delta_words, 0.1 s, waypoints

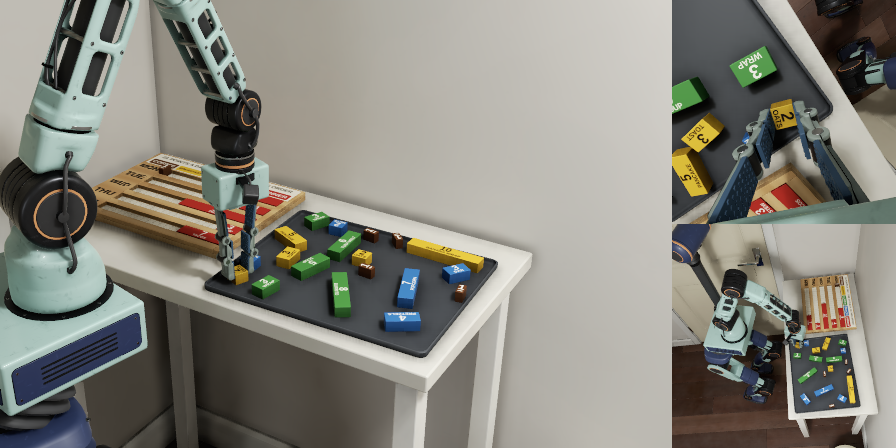R -155 807 1409, -1 100 0, -79 -1 -61, 25. Base. Camera 845, 1 46 89, 100 -1 0

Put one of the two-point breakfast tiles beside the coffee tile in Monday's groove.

R up 20 ccw 1 close 11 B500500500
